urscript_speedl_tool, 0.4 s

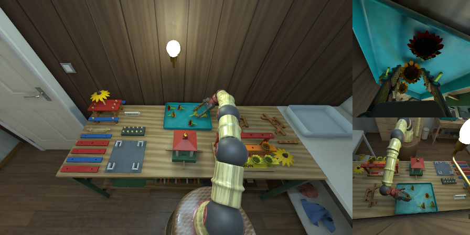R 187 876 833, -60 80 4, 29 26 -92, 57. Base. Camera 927, 0 75 67, 100 0 0

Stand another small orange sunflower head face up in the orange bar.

speedl(in_tool([-0.025, 0.101, -0.184, -0.01, 0.31, 0.01]), a=5)
rq_move(154)
set_base([0.000, 0.000, 0.000])
